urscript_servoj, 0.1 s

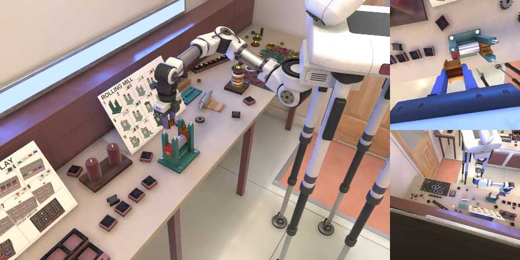R joints 29 108 -85 100 -71 92 93, 701 194 245, 0 0 -100, -37 -93 0, 31. Torso joints 632. Base. Camera 380 1172 1110, 16 -73 -66, -98 -22 0
servoj([0.5106, 1.8885, -1.4876, 1.7419, -1.2449, 1.5972, 1.6228])
rq_move(183)
set_torso([0.632])
set_base([0.000, 0.000, 0.0000])

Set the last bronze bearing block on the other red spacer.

servoj([0.5119, 1.8845, -1.4923, 1.7480, -1.2499, 1.5917, 1.6258])
rq_move(254)
set_base([0.000, 0.000, -0.0001])
